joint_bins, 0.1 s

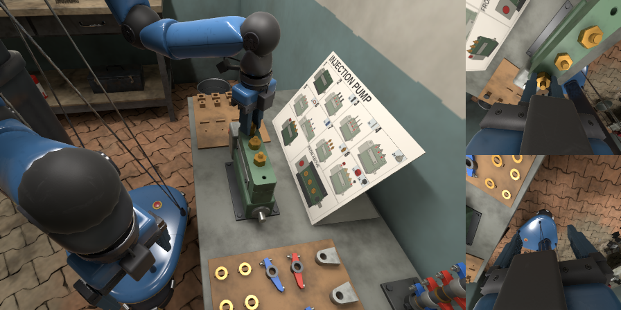R joints 30 -8 121 0 -113 0, 333 -360 182, 0 0 -100, -50 -87 0, 94. L joints -27 20 87 0 -106 -17, 502 0 183, 0 0 -100, -70 -71 0, 27. Torso joints 795. Base. Camera 476 -474 590, -2 67 -74, 100 7 3

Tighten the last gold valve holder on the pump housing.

128 128 128 128 128 128 255 128 128 128 128 128 85 51 128 128 128 128
